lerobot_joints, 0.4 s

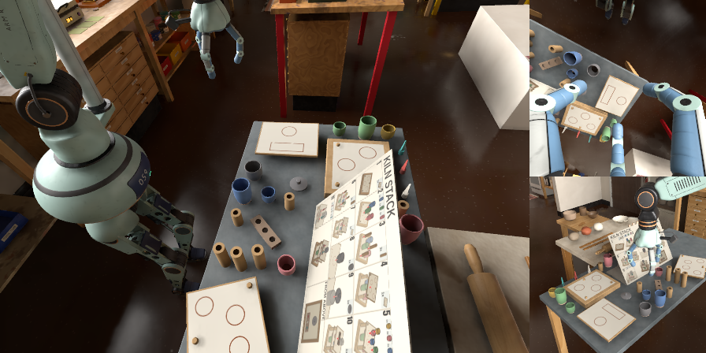R joints -18 5 105 -2 65 -59, 401 123 359, -1 0 -100, 22 98 0, 87, tips 0 -57 147, 42 24 147, -42 24 147. Torso joints 312. Base. Camera 558 -585 705, -7 65 -76, 100 0 -9
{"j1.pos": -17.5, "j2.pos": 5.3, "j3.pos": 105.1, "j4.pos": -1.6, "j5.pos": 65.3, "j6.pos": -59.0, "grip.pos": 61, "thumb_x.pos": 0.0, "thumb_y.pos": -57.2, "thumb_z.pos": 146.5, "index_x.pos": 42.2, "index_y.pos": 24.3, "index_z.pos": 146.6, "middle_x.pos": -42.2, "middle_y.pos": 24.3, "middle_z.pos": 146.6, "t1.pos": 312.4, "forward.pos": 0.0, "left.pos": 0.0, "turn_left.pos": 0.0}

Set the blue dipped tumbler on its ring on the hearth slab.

{"j1.pos": -9.2, "j2.pos": 8.1, "j3.pos": 112.8, "j4.pos": -0.9, "j5.pos": 54.2, "j6.pos": -60.0, "grip.pos": 53, "thumb_x.pos": 0.0, "thumb_y.pos": -50.3, "thumb_z.pos": 146.5, "index_x.pos": 38.2, "index_y.pos": 22.3, "index_z.pos": 146.6, "middle_x.pos": -38.2, "middle_y.pos": 22.3, "middle_z.pos": 146.6, "t1.pos": 312.4, "forward.pos": -0.1, "left.pos": 0.0, "turn_left.pos": 0.0}
